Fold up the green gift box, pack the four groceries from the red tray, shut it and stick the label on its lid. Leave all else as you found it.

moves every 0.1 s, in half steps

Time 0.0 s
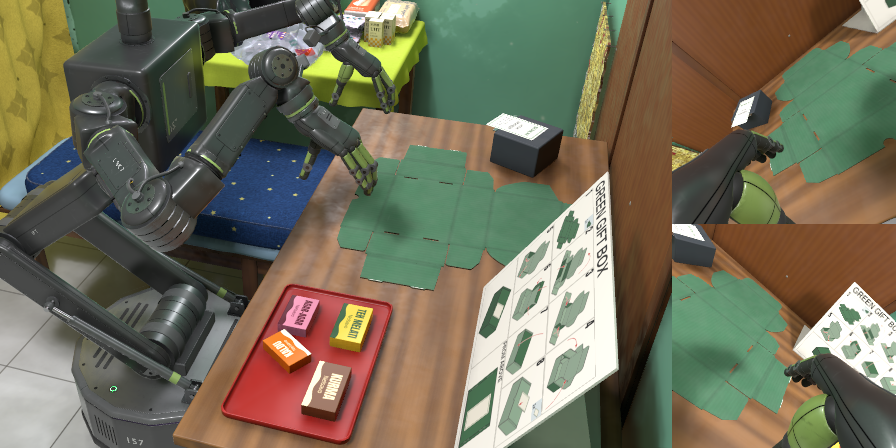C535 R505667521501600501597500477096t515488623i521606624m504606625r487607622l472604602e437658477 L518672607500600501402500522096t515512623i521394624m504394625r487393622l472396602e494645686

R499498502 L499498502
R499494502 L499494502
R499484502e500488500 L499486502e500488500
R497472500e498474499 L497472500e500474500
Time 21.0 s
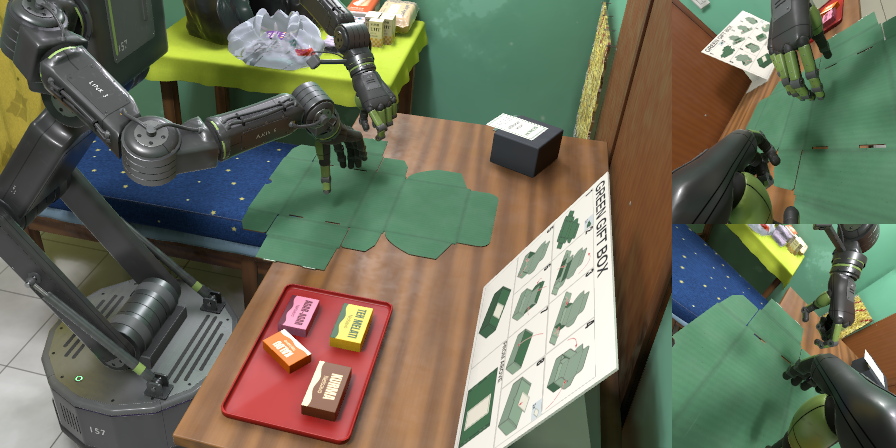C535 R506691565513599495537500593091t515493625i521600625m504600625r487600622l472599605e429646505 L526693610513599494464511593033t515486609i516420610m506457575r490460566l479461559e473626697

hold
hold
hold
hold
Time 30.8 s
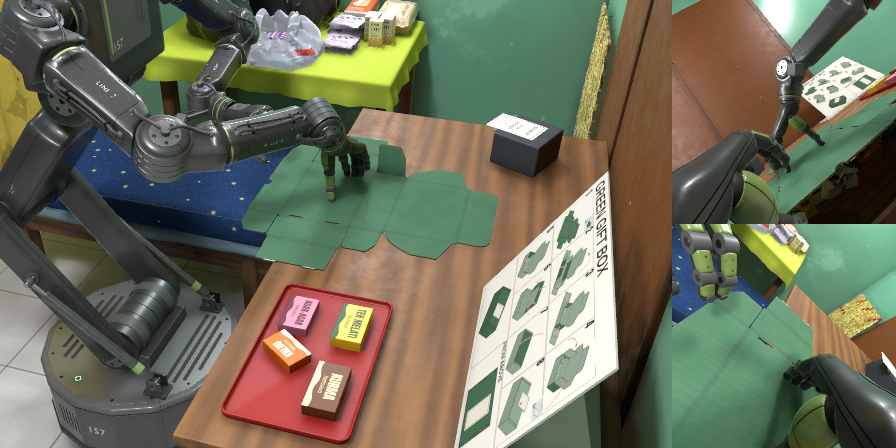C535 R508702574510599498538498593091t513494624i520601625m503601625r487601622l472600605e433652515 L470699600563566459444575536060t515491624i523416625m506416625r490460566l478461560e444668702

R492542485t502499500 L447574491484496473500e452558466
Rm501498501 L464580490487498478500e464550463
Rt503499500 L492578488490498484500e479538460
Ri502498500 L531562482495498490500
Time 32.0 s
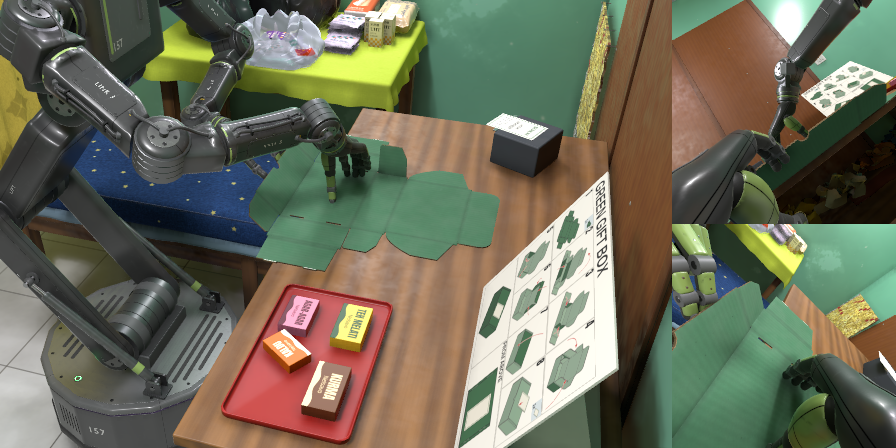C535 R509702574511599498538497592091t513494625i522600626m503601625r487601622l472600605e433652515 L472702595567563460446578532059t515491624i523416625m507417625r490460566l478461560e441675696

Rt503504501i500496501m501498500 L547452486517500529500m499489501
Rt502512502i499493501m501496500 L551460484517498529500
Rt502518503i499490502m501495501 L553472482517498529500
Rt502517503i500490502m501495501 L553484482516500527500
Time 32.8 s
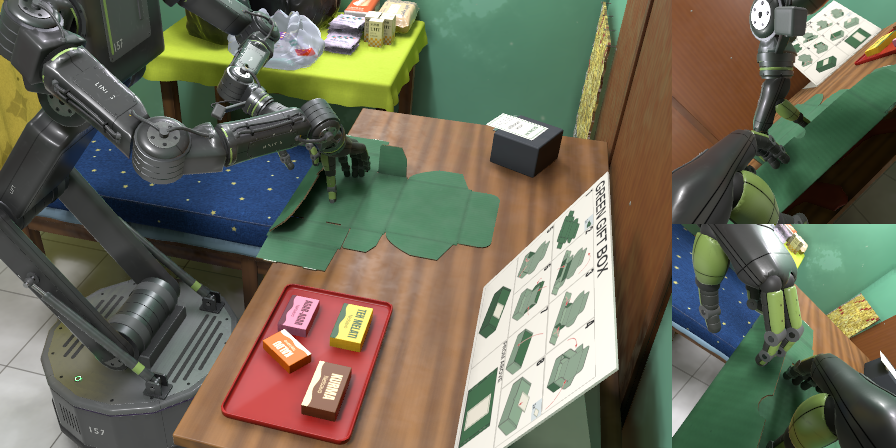C535 R508703573511599498538498593090t512496625i520600626m503601625r487601622l472600605e433652515 L489698590540589478422545543061t515491624i523416625m506414625r490460566l478461560e457666689

L514516499508500512500
Rt503517502 L486490519506502508500
L463474536502504504500m501496503
L451478547498506499500
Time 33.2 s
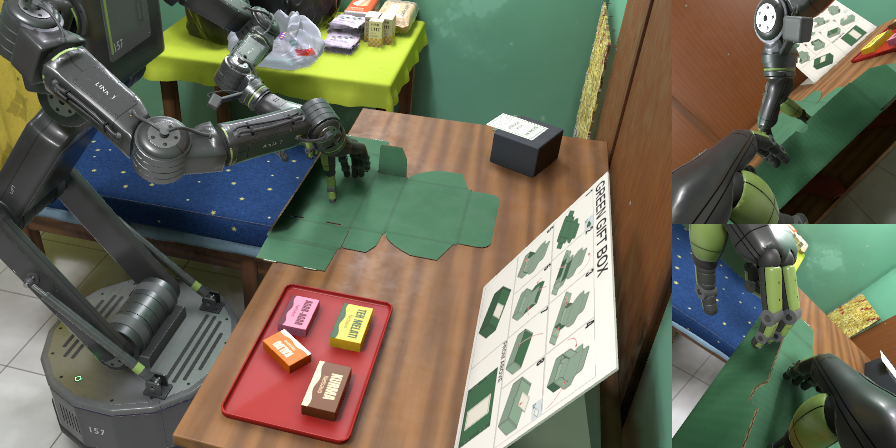C535 R508702574510599498538498593089t512496625i520600626m503601625r487601622l472600605e433652515 L485695595536591479421542545062t515491624i523416625m507412626r490460566l478461560e457664692

L450496557497504495500m500500501e466484563
Rt503515502i500491501m501495500 L460514566497502495500m500501500
Rt503513502 L477526575497502495500m499502499
Rt503512502i501492501m501496501 L497530580m500503499
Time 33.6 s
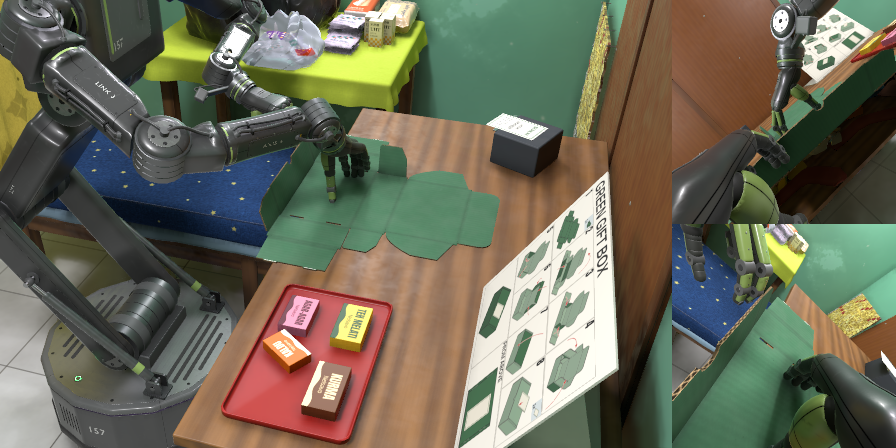C535 R508702574510599498538498593089t512496625i520600625m503599625r487601622l472600605e433652515 L478699611540589476424546545061t515491624i523416625m506413626r490460566l478461560e448659707

Rt503509502i501494502 L506526569498502499500m500503499
Rt503507501i501495501m501498501 L508514536
Rt503505501i501496501m501499501
Rt503504501
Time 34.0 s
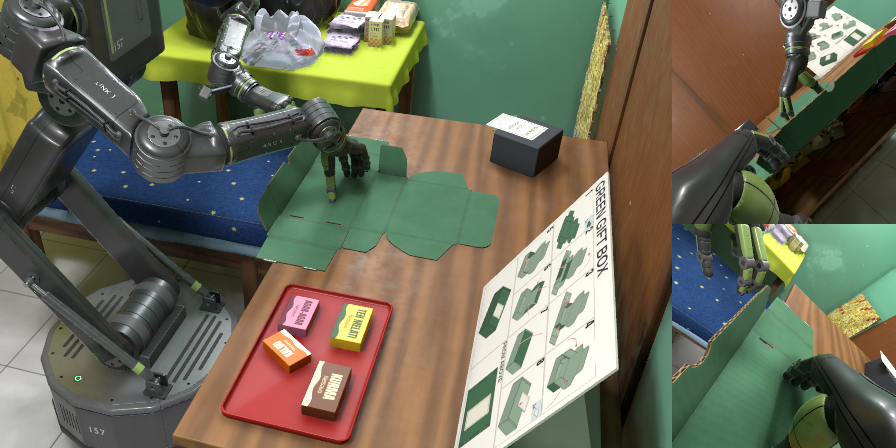C535 R508702574510599498538498593089t512495625i520600625m503599625r487601622l472600605e433652515 L479701618540588475425547545060t515491624i523416625m506415625r490460566l478461560e443653716

Rt503503501i501498501
Rm501500501
Rt503502500
L504500498
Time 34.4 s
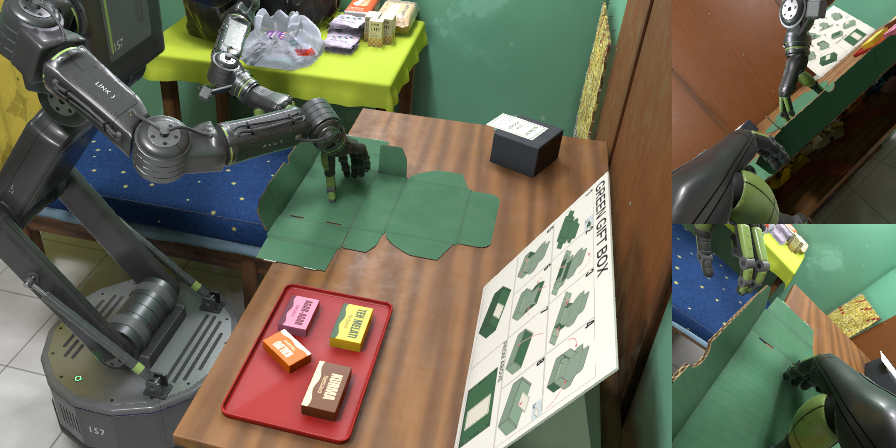C535 R508702574510599498538498593089t512495624i520600626m503599625r487601622l472600605e433652515 L479701618540588476424547545060t515491624i523416625m506415625r490460566l478461560e443653716

L505500497
Rt503502501
Ri501499500
Rt503501501
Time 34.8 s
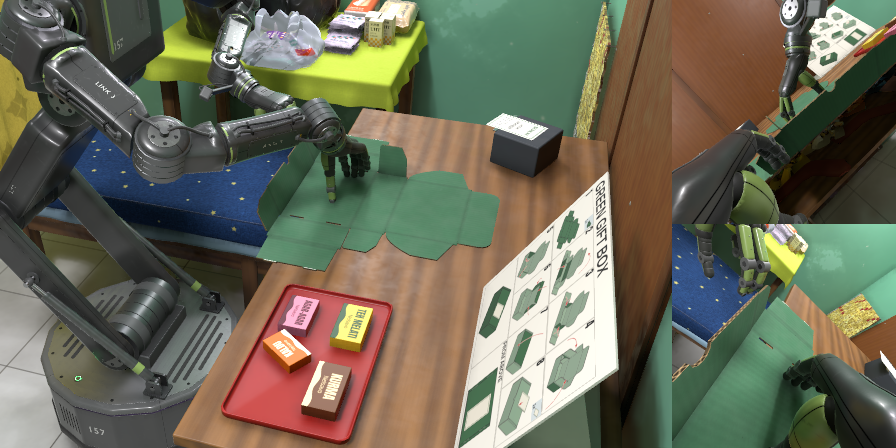C535 R508702574510599498538498593089t512495624i520600626m504599625r487601622l472600605e433652515 L479701618540588476424547545060t515491624i523416625m506415625r490460566l478461560e443653716

L504502498t500498500i500502500m500502500
L517510499502496501500t500495500l501500499
Rm500501500 L535520499502492501500t500498500l501500500
L547516498e516500490
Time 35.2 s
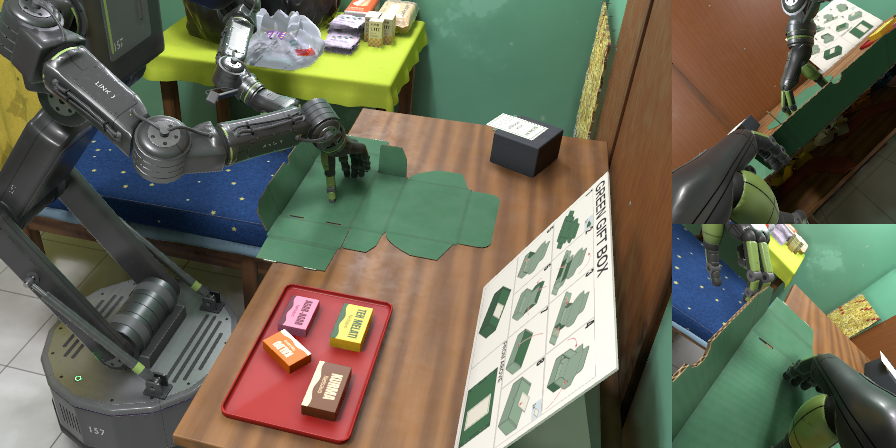C535 R508702574510599498538498593089t512495625i520600625m503599625r487601622l472600605e433652515 L484704618541588477423547543055t515488624i523418625m506417625r490460566l479461559e444654715

L554506499e518490495
L558496492502500504500e522488490
L555488479505498510500e534490479
Ri501499500 L542484473508496515500
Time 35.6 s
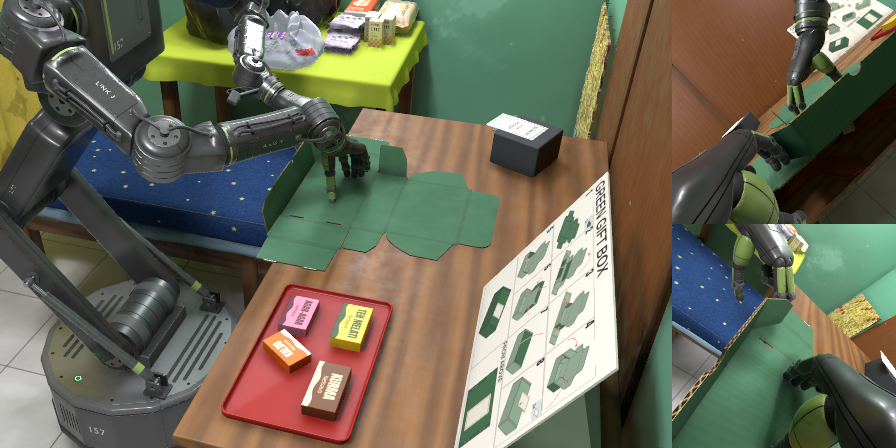C535 R508702574510599498538498593089t512495625i520600625m503599625r487601622l472600605e433652515 L495703616537591480420542543055t515488624i523419625m506418625r490460566l479461560e450652712

L525482471511494518500
Rt503500500 L518478473510492519500
L515478473510490519500t500499500i501500500m500501500
L512480471510490519500t500496500i500502500m500502500l500500499
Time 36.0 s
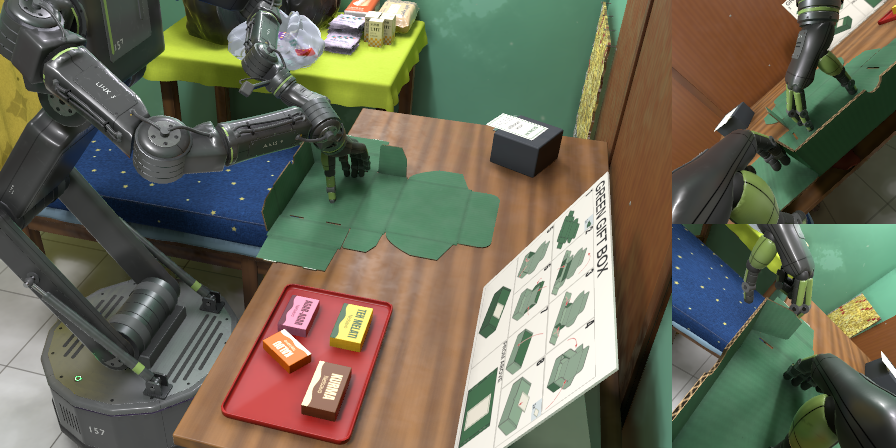C535 R508702574510599498538498593090t512495624i520600625m503599625r487601622l472600605e433652515 L497698611524596489413527540054t515488624i524419625m506418625r490460566l479461560e458651704

L509482468508490518500t500491500i500505500m500504500r500499498l500500498
L506484468508488518500t500499500i500499500m500501500r500499500l500499500
L505484467508488518500t500498500i500501500m500503500r500500501l500500501
L504486469505492512500t500498500i500502500r500500501l500500501
